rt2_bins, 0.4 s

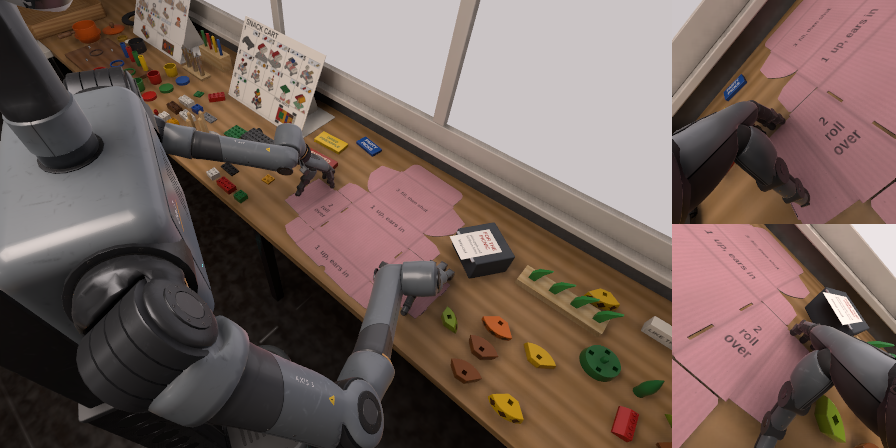R 582 -78 807, -9 -5 -99, 89 44 -10, 96, tips 17 -37 106, 32 130 106, 6 131 108, -21 131 104. L 470 369 827, -20 -2 -98, -97 -17 20, 96, tips 17 13 122, 29 -107 123, 6 -111 123, -18 -107 121. Base. Camera 187 -426 1710, 25 56 -79, 91 -41 0

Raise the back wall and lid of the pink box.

0 89 115 128 128 128 128 0 128 128 128 128 128 128 128 128 128 128 128 128 89 115 129 128 128 128 0 128 128 128 128 128 128 128 129 129 128 128 128 128 128 128
